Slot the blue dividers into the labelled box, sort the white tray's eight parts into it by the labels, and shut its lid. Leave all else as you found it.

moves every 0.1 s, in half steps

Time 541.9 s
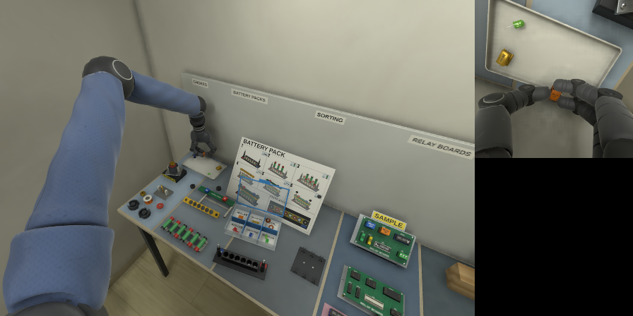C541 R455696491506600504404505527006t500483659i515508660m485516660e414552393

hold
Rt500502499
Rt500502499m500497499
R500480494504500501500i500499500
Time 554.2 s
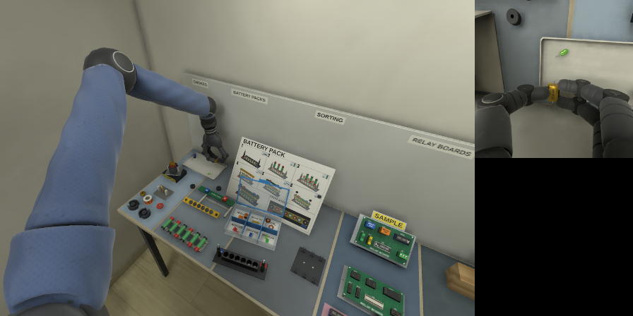C541 R474691474513599492416515551011t500482658i515515660m485515659e418547392

R497424446511498503500
R496430415521498504500
R499454404533496504500
R502480407542494505500
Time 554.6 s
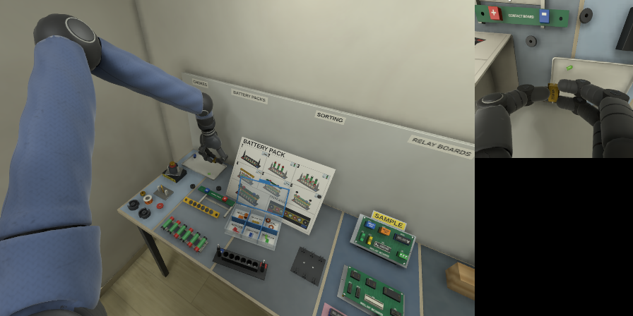C541 R474679458510599512414502551011t500482658i515515660m485515659e407528381

R503496400541494504500
R506498383533494501500
R513498373520492500500
R524496372506492497500
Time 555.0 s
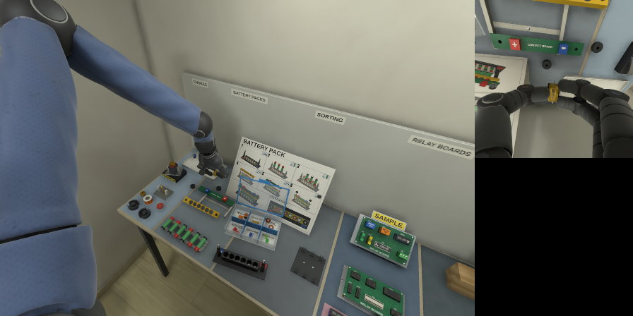C541 R476679433507594533411491545011t500482658i515515660m485515659e402518373

R541496381494494494500
R558496386491494494500e531496505
R575498397493494493500e554500514
R591498410493494493500
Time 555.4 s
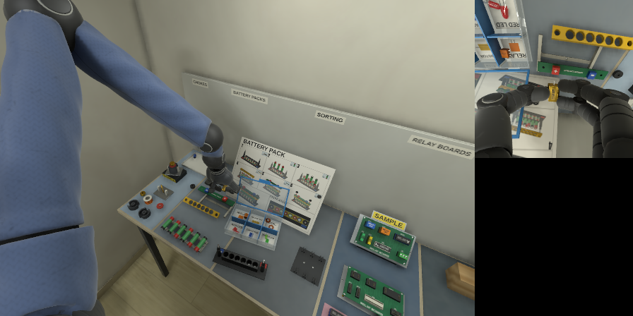C541 R488679412510595530409496541011t500482658i515515660m485515659e408515373

R601498420490494493500
R607498428486494495500
R607508434476494502500e595526529
R603524441465496513500e618540534
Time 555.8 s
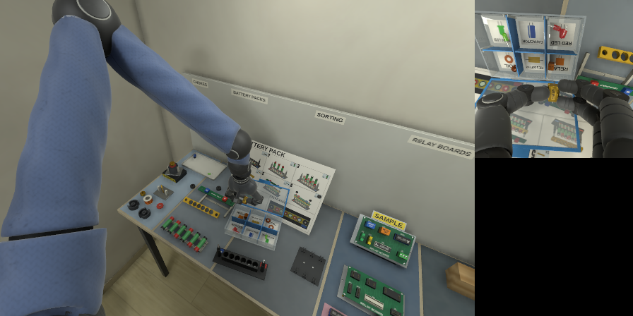C541 R513681395510598517407503537011t500482658i515515660m485515659e424518378

R581546454463496517500
R551564471473496516500
R521564487486498509500
R504552493494500503500
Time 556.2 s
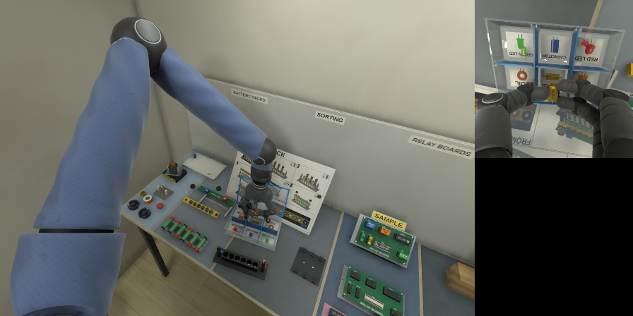C541 R523693390500600500406500534011t500482658i515515660m485515659e443529385

R497530494500500500500
hold
hold
R501498499
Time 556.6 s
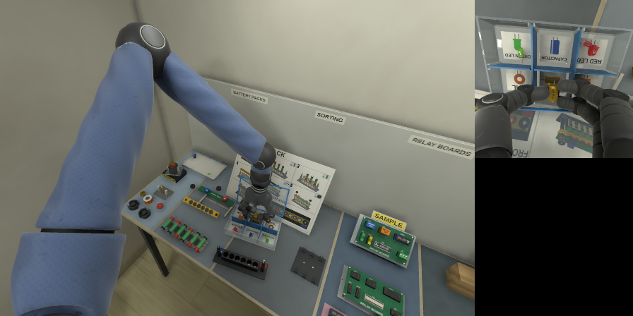C541 R522697389500600500406500534011t500482658i515515660m485515659e445532386

hold
hold
hold
R500498500
hold
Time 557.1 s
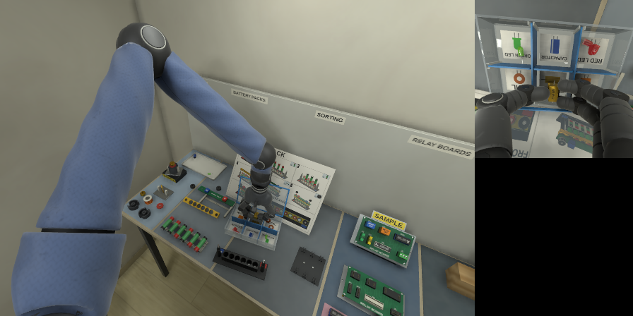C541 R523698390500600500406500534011t500482658i515515660m485515659e445533386

hold
Rt500502500i500497499m500497499
Rt500501500i500499499m500499499
Rt500500499i500501500m500501500
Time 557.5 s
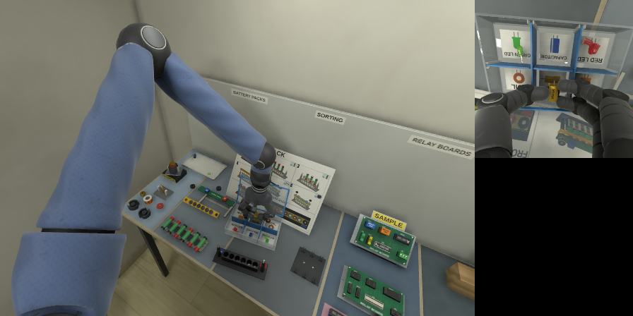C541 R523698390500600500406500534011t500482659i515515660m485515659e445533386

Rt500498499i500502500m500502500
Rt500497499i500503500m500503500
Rt500497500i500503500m500503500
Ri500503500
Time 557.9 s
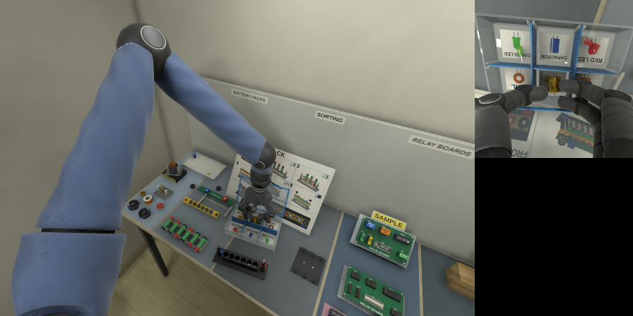C541 R522698390500600500406500534016t500479658i515518660m485518659e445533386

hold
Rm500501500
R500480497500496500500m500501501
R500452497500492500500
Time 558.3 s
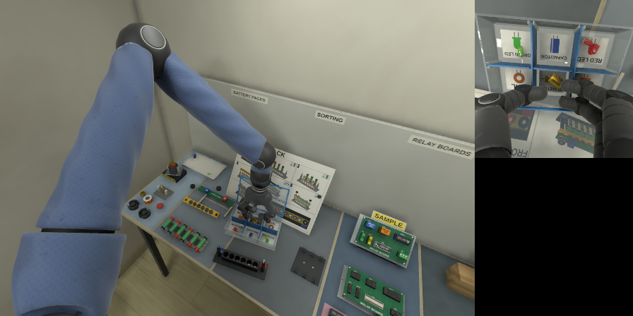C541 R522698390500600500406500534019t500478658i515520660m485519659e444532386

R493434499504478496500
R479432502510458493500
R469442506514446489500
R461458512515446484500e432486489
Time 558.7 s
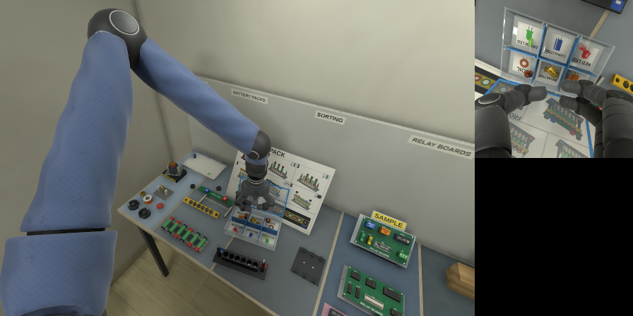C541 R519683391504600507400504506019t500478658i515520660m485520660e432525383

R456474513517446483500
R455484512514446483500
R455492512513446481500
R453494513511444483500
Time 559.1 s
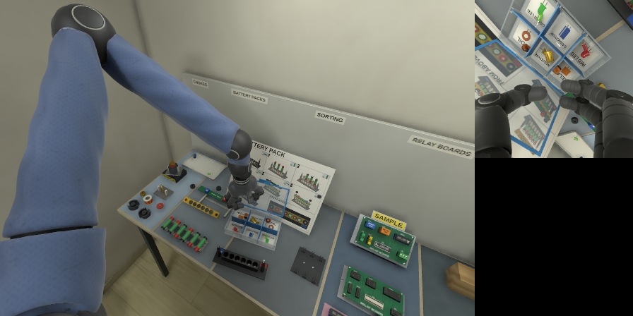C541 R511680394511598519405516472019t500478658i515520660m485520660e416524381

R453496513507444484500
R456496513500444486500
R458498515497444486500e465512499
R459498513496442487500
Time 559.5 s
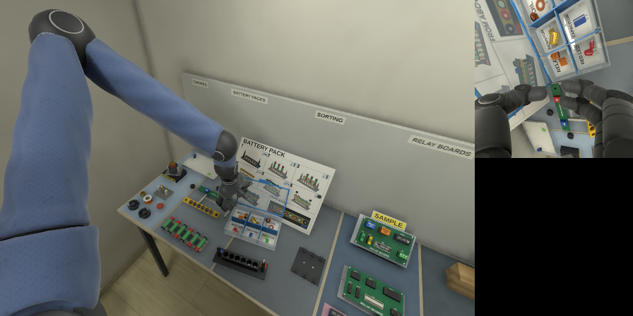C541 R499680399513595527432528433019t500478658i515520660m485520660e406526380

R462496513496442487500
R461496515494444486500
R462498516494444486500
R463498517496442487500
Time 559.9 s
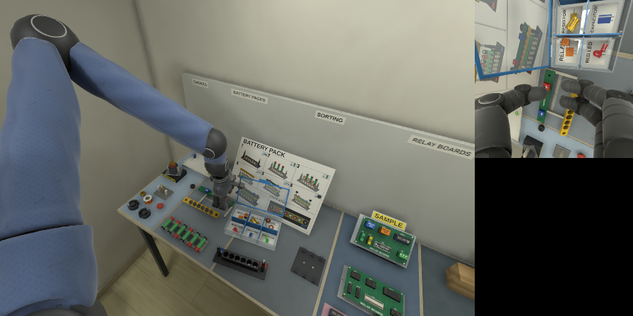C541 R492680402511595528464530412019t500478658i515520660m485520660e396529378

R466496520496442487500e473514499
R469496520497444486500e472514497
R469496523497444486500e470518499
R469496523497444486500e472520500
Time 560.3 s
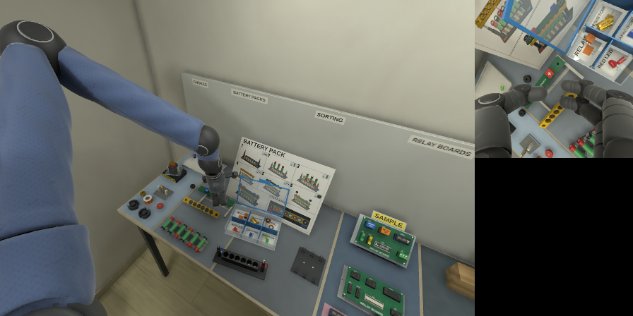C541 R484680407509595529514528405019t500478658i515520660m485520660e389531377

R471498524496444484500e472522500
R473498527496442484500
R475496529498442484500
R479496530498444484500
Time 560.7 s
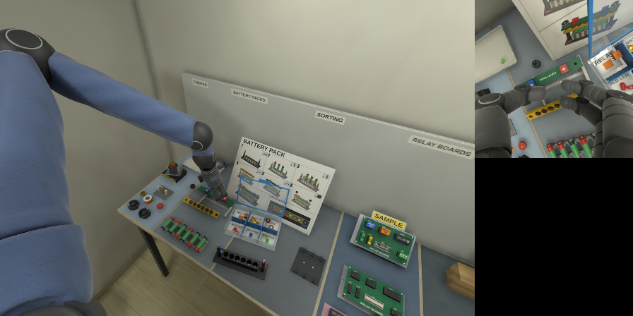C541 R478680413508595529551521416019t500478658i515520660m485520660e382535376

R479496530498444484500
R481496531498444484500e484524504
R485496533498444484500e486524506
R485498533497444483500e486528506
